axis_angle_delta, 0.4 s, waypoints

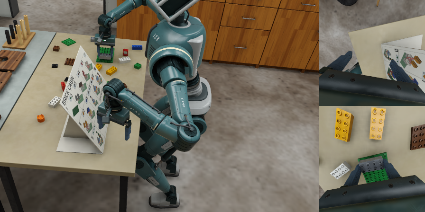R 407 -283 804, 1 0 -100, 100 7 1, 62. L 249 419 899, -1 0 -100, 92 -40 -1, 110. Base. Camera 117 1310 1802, -3 -76 -64, -99 -4 10

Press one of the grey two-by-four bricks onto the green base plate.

right position: 0.2 0.0 -0.3; rotation: -0.09 -0.60 0.80 0.4; gripper: 5.3
left position: 0.0 0.0 0.0
base: 0.0 0.0 0.0
